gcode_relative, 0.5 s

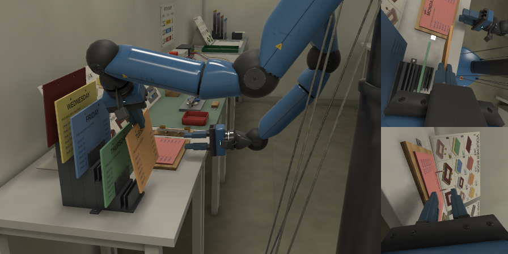R 388 -252 58, 99 -15 -7, 7 -3 100, 28. L 520 -5 211, -24 -51 -83, -97 16 19, 4. Base. Camera 415 933 533, -3 -94 -34, -100 3 0

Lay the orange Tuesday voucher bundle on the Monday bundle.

T1 G91 G1 X-28.7 Y30.1 Z45.9 A-1.4 B-16.0 C7.4 S28.4
T2 G91 G1 X-26.0 Y-76.9 Z13.0 A1.7 B20.4 C6.7 S0.0
